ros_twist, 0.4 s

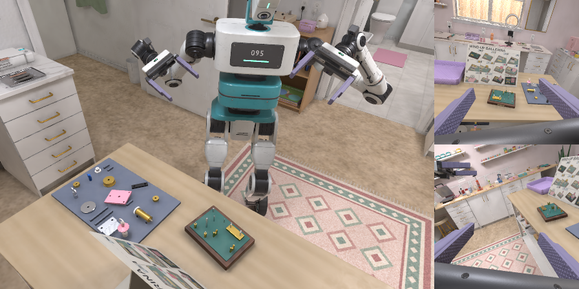R 244 -279 1062, 62 73 -27, 60 -67 -43, 128. L 450 134 1192, 72 -63 -30, -56 -77 29, 128. Base. Camera 1216 -161 1562, -78 2 -62, -1 100 6

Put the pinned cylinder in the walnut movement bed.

right_twist: {linear: {x: 0.000, y: 0.001, z: 0.000}, angular: {x: 0.00, y: 0.00, z: 0.00}}
right_gripper: {position: 0.128}
left_twist: {linear: {x: 0.000, y: 0.001, z: 0.001}, angular: {x: 0.00, y: 0.00, z: 0.00}}
left_gripper: {position: 0.128}
cmd_vel: {linear: {x: 0.000, y: 0.000}, angular: {z: 0.587}}
